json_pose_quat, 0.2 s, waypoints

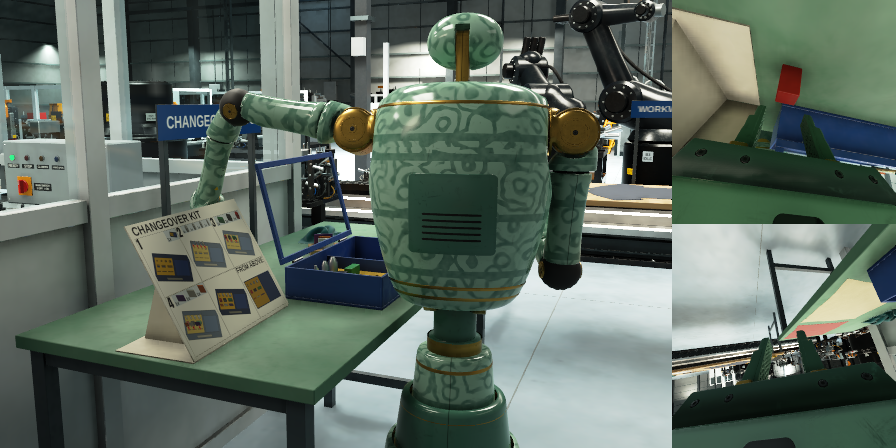R 458 -129 146, 74 20 -64, -25 97 2, 36. L 118 544 80, -12 -63 -77, 98 -18 0, 50. Base. Camera -1545 -113 504, 95 24 -17, 25 -97 -1
{"right": {"position": [0.458, -0.129, 0.146], "rotation": [0.419, -0.111, 0.899, 0.062], "gripper": 0.036}, "left": {"position": [0.118, 0.544, 0.080], "rotation": [0.217, 0.722, 0.603, -0.261], "gripper": 0.050}, "base": [0.000, 0.000, 0.000]}

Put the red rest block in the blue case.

{"right": {"position": [0.458, -0.128, 0.146]}, "left": {"position": [0.117, 0.542, 0.079], "rotation": [0.208, 0.726, 0.606, -0.250]}}
